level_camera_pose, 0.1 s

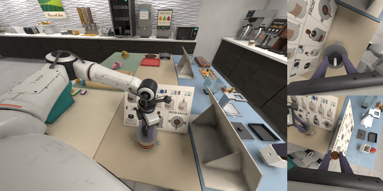R 335 232 87, -1 95 30, 100 0 2, 32. L 16 456 268, 1 100 0, 37 0 -93, 55. Base. Head 30 40. Camera 588, 0 64 77, 100 0 0
R584558272499595530600500502032 L504614317501600500537500407055 B500500500 E500500

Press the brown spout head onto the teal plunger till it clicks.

R574562277497595530600500508023 L504610317501600500535500406074
